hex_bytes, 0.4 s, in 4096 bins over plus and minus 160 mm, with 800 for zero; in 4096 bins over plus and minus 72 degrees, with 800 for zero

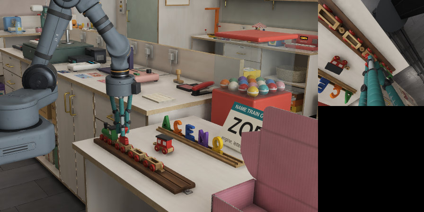R -125 483 1354, 3 100 3, -81 4 -58, 20. Base. Camera 572, 0 28 96, 100 -1 0

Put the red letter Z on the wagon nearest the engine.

80280584E800800800EAB800800800
